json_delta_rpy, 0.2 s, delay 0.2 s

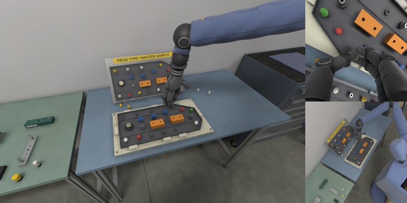R 687 -126 74, -6 7 -100, -68 73 9, 0, tips 0 -11 176, 15 7 177, -15 13 178. Head -2 43. Camera 140 -8 595, 73 -2 -68, -3 -100 0

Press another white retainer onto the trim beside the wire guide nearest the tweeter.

{"arm": {"position": {"x": -8.8, "y": 47.4, "z": 0.1}}}
